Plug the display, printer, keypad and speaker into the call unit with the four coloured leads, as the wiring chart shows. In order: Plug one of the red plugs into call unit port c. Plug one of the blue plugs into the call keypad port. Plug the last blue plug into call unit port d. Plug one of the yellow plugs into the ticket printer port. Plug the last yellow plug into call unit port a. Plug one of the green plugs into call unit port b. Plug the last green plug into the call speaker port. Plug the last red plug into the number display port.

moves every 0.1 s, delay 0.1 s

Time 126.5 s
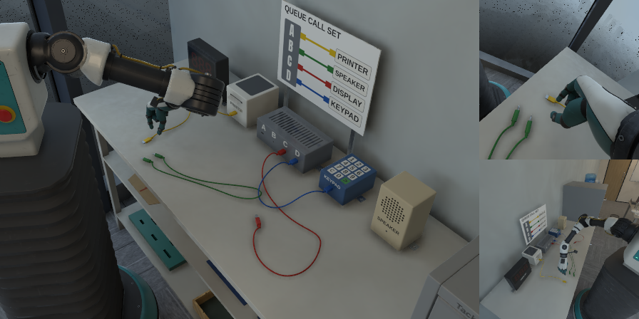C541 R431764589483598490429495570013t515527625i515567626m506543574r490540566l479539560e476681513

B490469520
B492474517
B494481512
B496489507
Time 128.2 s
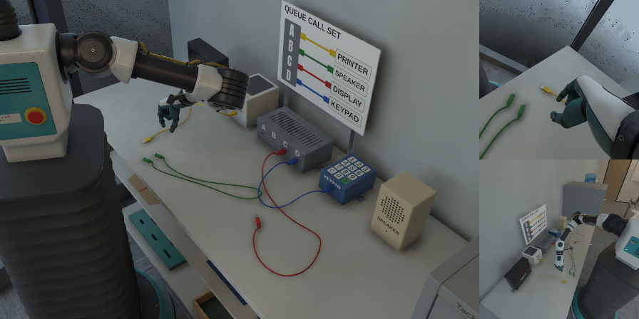C541 R440764591484598489425495566013t515527625i515567626m506543574r490540566l479539560e492681520

Rt500473501i499527501
Rt501468498i500529498
Rt501472496i501524496
hold
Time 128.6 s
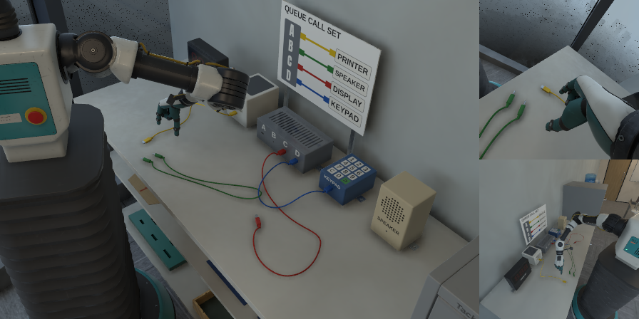C541 R440764591484598489425495566061t515495625i514599625m506544574r490540566l479539560e492681520

Ri501507498
hold
hold
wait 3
R495500501t500514502i500485502
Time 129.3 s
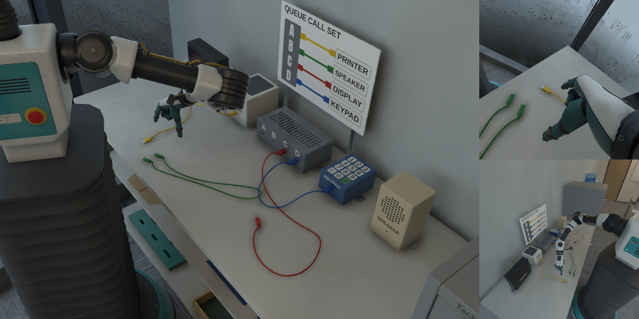C541 R440764591484598489425495566072t515487623i515606623m506544574r490540566l479539560e492681520

R491502503499501500500t500517500i500482498
R485506505497503501500t500516497i500484495
R479510507496504501500t499512491i500486484
R474514509495504501500t501512484i501489485
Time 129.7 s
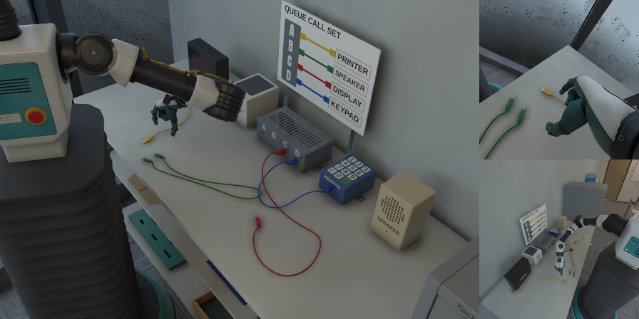C541 R436766592483598487426496568045t515505622i515586621m506544574r490540566l479539560e489688518

R471517510495504501500t501511486i501489489
R476518509495503500500t501511491i501490497
R483517506497502500500t501511497i501495500
R491510503t500505499i500495500
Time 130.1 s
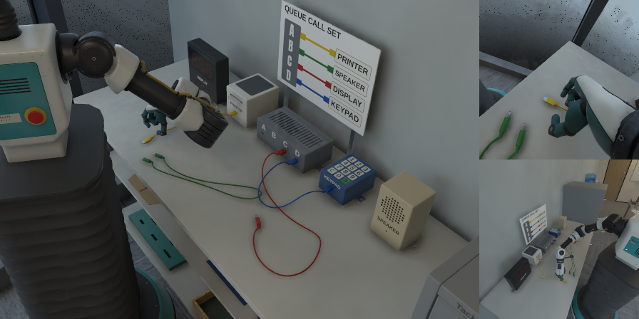C541 R425774596481596481430500571024t516519607i517572608m506544574r490540566l479539560e477708517

R497503500500501500500i501496500
hold
Rt500501500
Rt501504500
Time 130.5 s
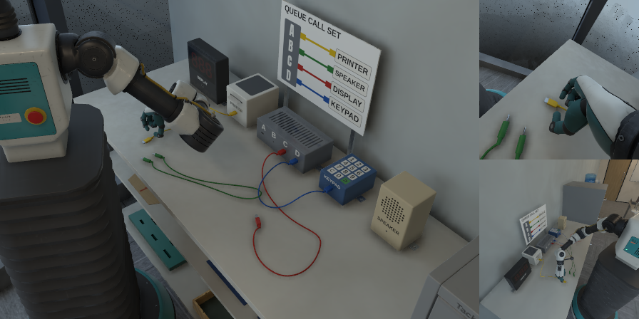C541 R424776596480596481431500572018t516523606i518567608m506544574r490540566l479539560e474712518

hold
R498500501t500501499i500497499
R492507504500501500500t500502500i500499500
R486514507t500502499i500497499m500500499r500500499l500500499
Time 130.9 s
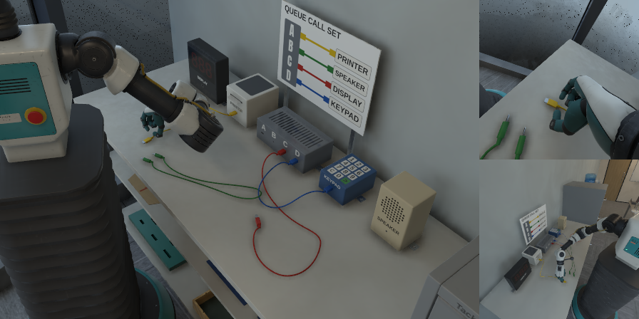C541 R423777597480596481431500572013t517526606i518565608m506544574r490540566l479539560e472714518

R488517506500501500500t500501500i499501500m500500501r499500500l501500500
R494515502m500500501r500500501
R498513500i500502500m500500501r500500501
R499509500
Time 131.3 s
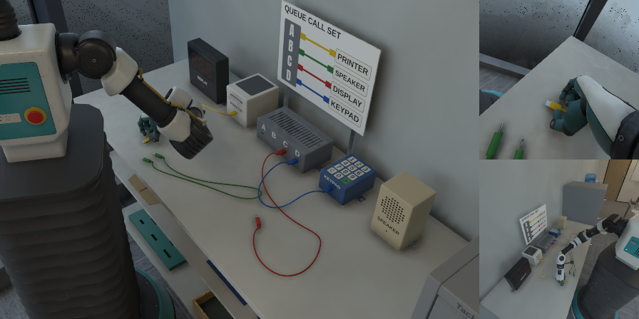C541 R420783598480596481431500573012t517527606i517566608m506543575r490540566l479539560e466719518

R500504500
hold
hold
Rt500504500i500495500
hold
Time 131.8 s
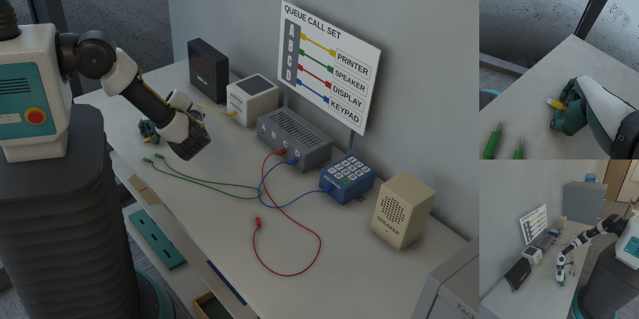C541 R420785598480596481432500573013t517527606i518567607m506543575r490540567l479539560e465720518

hold
Rt500503500i500495500
hold
Ri500495500
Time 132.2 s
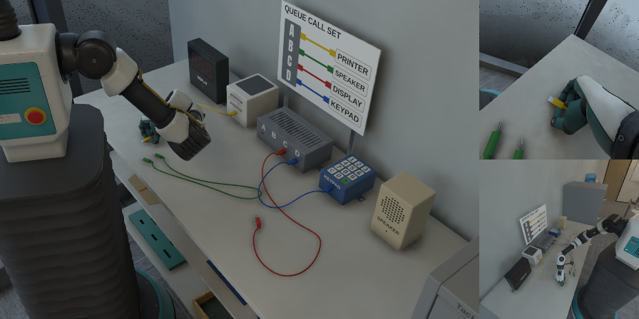C541 R420785598480596481432500573006t517531606i518561608m506543575r490540567l479539560e465720518

Rt500499500i500498499m500500499r500500499
R499500500t501503499i501496498m500500498r500500498l500500498
Rt501506497i501494496m500500497r500500497l500500497
Rt501507497i501493496m500500497r500500497
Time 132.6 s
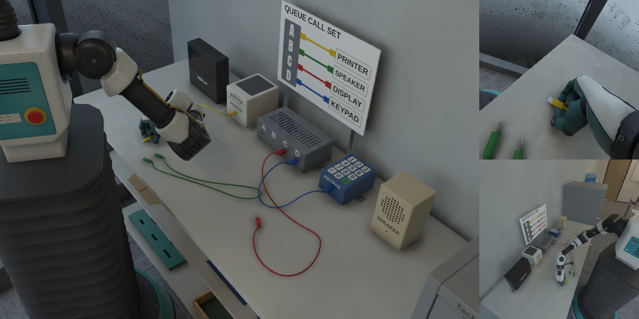C541 R420785598480596481432500573004t518532606i518559607m506543573r490540565l479539559e465720518

Rt500507497i501492497m500500497r500500497l501500497
Rt500506498i501493498m500500497r500500497
Rt500505498i501494498m500500497r500500497l501501498
Rt500506497i501493497m500500497r500500497l500500498
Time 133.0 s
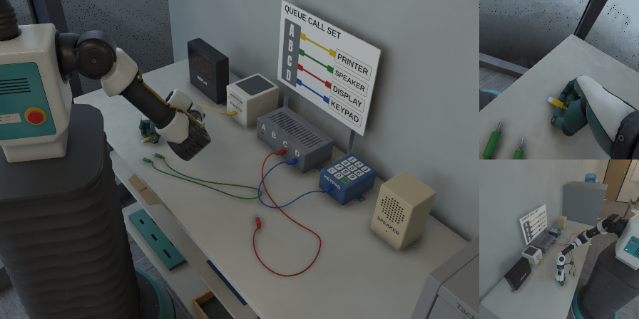C541 R420785598480596481432500573004t518532606i518559608m506543569r490540562l479539555e465720518

Rt500507497i501492496m500500497l500500498
R499498500t501508496i502491495m500500497r500501497l500500498
R502487499501497498500m500500497l500501498
R505474498503492495500t500507497i501492496m500500497
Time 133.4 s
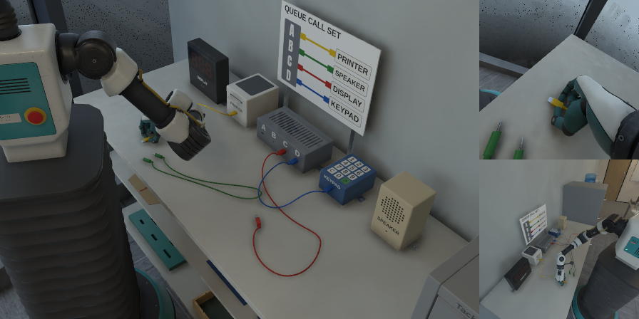C541 R420785598480596481431500573004t518533606i518559608m506543566r490540558l479540553e465720518

R511468497506485490500t500504498i501494497m500501498r500501498l500501499
R516471495507480487500t500503498i501495497l500501499
R519477494508476485500t500504498i501494497m500501499r499501499
R520482494508475485500t500505497i501493496r499502499l500501499
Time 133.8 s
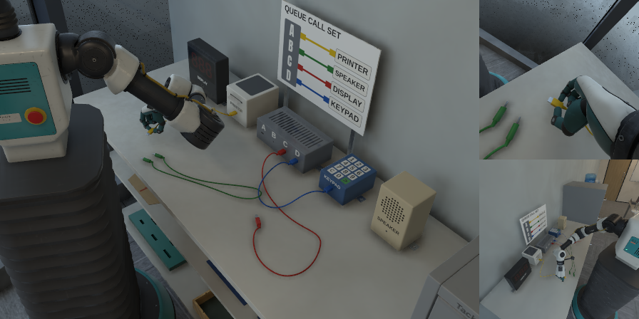C541 R427773597499599488417506555004t518533606i518560608m506544563r490541556l478541551e474711520

R520486493506475486500t500504498i501494497
R520488493505474486500t500503499i501495498
R521490493505474486500
R521491493505473487500t500503498m500500501l500500501
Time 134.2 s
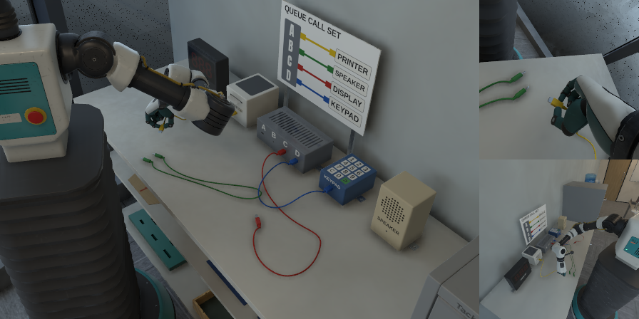C541 R436768594522598502405521522004t518533606i518560608m506545563r490543556l478542551e481702523

R522493494503473487500r500500501
R522494494502473487500
R523495494501473488500
R523496493501473488500l501500500
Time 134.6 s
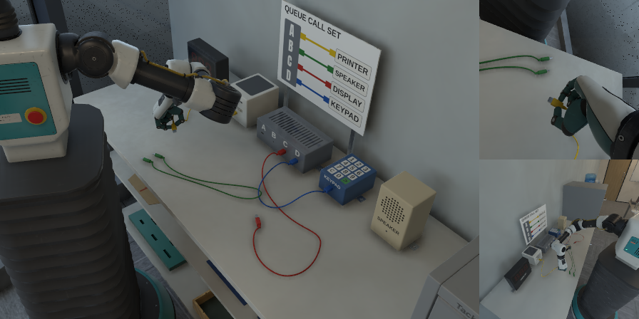C541 R447765592536591518409539486004t518533606i518560608m506545564r490543557l478542552e486694525

R524497493500473489500
R524497493498473489500
R525497494497472489500
R526498495497472490500
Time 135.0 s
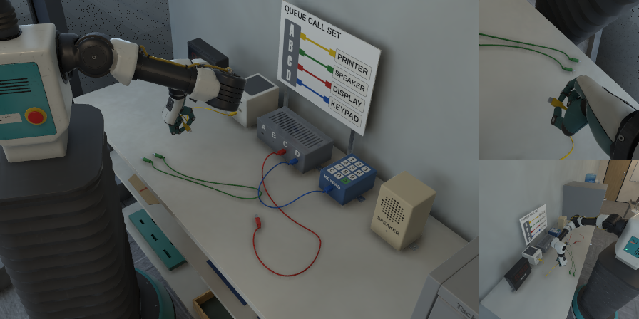C541 R459764589540585535433553448004t518533606i518560608m506545564r490543557l478542552e491684526

R526499495496473491500
R527499495494472490500
R527499495493472490500
R527500496492473491500i501495497
